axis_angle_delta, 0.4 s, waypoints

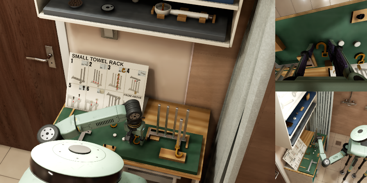R 663 -43 53, 14 -3 -99, 21 98 0, 44. Base. Camera -354 -265 1375, 71 15 -69, 22 -97 1

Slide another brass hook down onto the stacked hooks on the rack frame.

position: 0.0 0.0 -0.7; rotation: -0.22 -0.81 0.54 0.1; gripper: 0.4
base: 0.0 0.0 0.0
